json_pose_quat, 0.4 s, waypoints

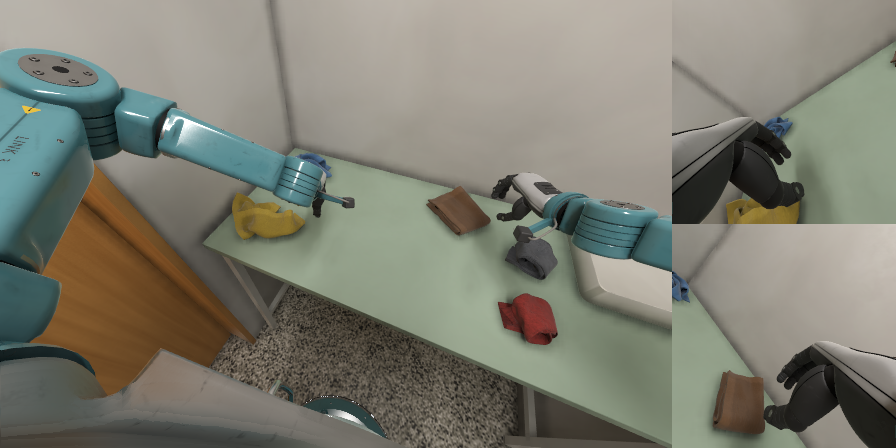R 626 -213 966, 40 11 -91, 88 23 42, 36, tips 15 21 124, 21 72 125, 4 72 125. L 539 199 922, 12 4 -99, -95 -29 -12, 38, tips 14 -20 124, 21 -73 126, 4 -74 126. Base. Head 18 50. Camera 141 24 1360, 61 20 -77, 31 -95 0
{"right": {"position": [0.626, -0.213, 0.966], "rotation": [0.129, 0.595, 0.775, 0.170], "gripper": 0.036, "thumb": [0.015, 0.021, 0.124], "index": [0.021, 0.072, 0.125], "middle": [0.004, 0.072, 0.125]}, "left": {"position": [0.539, 0.199, 0.922], "rotation": [0.050, -0.801, 0.595, -0.038], "gripper": 0.038, "thumb": [0.014, -0.020, 0.124], "index": [0.021, -0.073, 0.126], "middle": [0.004, -0.074, 0.126]}, "base": [0.000, 0.000, 0.000], "head": [0.314, 0.872]}

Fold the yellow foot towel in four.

{"right": {"index": [0.021, 0.072, 0.126]}, "left": {"position": [0.537, 0.278, 0.868], "rotation": [0.001, -0.867, 0.498, -0.001], "gripper": 0.037, "thumb": [0.014, -0.021, 0.124], "index": [0.021, -0.072, 0.126], "middle": [0.004, -0.073, 0.126]}}
